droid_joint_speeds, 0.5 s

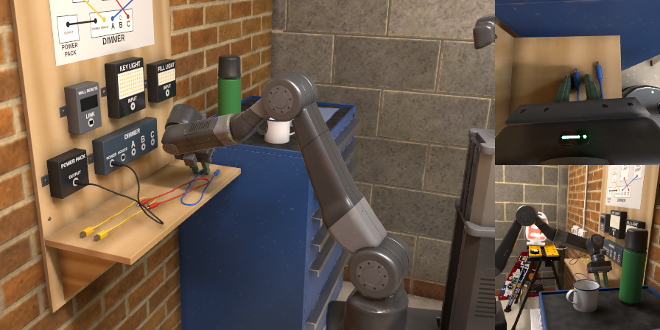R joints 21 40 67 -37 68 90, 568 -384 16, -8 -56 -82, -99 14 0, 27. Torso joints 278. Base. Camera 188 1148 589, 15 -93 -33, -99 -16 1

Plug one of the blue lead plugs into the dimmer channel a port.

[0.00, 0.00, 0.00, 0.00, 0.00, 0.00, 1.00, 0.000, 0.000, 0.000, 0.000]
